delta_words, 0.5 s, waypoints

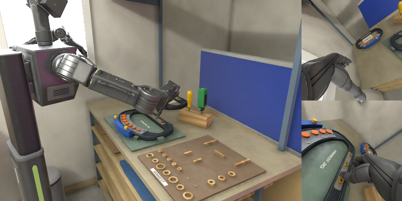R 51 515 1242, -2 100 3, -34 -4 94, 31, tips 34 29 104, 21 75 106, 5 69 108, -8 32 63, -17 32 52. L -477 241 1553, 1 100 0, -75 0 -66, 81, tips 13 10 103, 18 -89 104, 3 -90 105, -11 -90 102, -24 -88 86. Base. Camera 609, -1 33 94, 100 2 0

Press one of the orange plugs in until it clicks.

R right 0 close 9t516556460i499537484m498557482r494584524l482566524 L away 1 tipaway 0 B500500500
